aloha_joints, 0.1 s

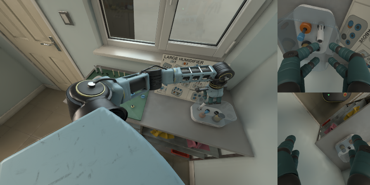R joints -40 134 58 106 -57 88 140, 431 -199 347, 0 0 -100, 0 100 0, 112, tips 19 -66 131, 19 66 131, -19 66 131, -19 -66 131. L joints 67 14 -61 61 -120 79 87, 633 58 140, 24 -22 -94, 67 74 0, 19, tips 19 18 131, 19 -17 131, -19 -17 131, -19 18 131. Torso joints 763. Base. Head 54 52. Camera 99 60 617, 36 50 -79, 81 -59 0
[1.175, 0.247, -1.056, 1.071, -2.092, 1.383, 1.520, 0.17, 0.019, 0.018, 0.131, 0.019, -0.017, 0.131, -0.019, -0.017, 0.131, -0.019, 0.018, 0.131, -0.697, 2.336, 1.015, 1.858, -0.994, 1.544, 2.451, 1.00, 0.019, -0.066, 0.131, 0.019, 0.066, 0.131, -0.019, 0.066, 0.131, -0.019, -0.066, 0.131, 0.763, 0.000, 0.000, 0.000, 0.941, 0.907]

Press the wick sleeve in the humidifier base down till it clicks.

[1.175, 0.247, -1.057, 1.071, -2.093, 1.382, 1.520, 0.10, 0.019, 0.015, 0.131, 0.019, -0.013, 0.131, -0.019, -0.013, 0.131, -0.019, 0.014, 0.131, -0.697, 2.336, 1.015, 1.858, -0.994, 1.544, 2.451, 1.00, 0.019, -0.066, 0.131, 0.019, 0.066, 0.131, -0.019, 0.066, 0.131, -0.019, -0.066, 0.131, 0.763, 0.000, 0.000, 0.000, 0.941, 0.907]
